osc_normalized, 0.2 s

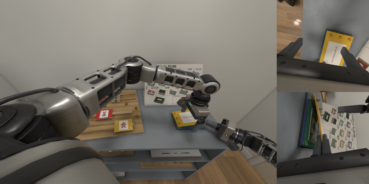R 586 -39 57, 12 98 -16, -13 17 98, 1. L 492 32 111, 0 0 -100, 78 63 0, 109. Base. Camera 108 53 504, 63 49 -60, 62 -79 0

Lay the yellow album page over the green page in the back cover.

[0.000, 0.000, 0.000, -0.012, -0.008, 0.000, 1.00, -0.001, 0.060, -0.003, 0.000, 0.000, 0.059, -0.38, 0.000, 0.000, 0.000]
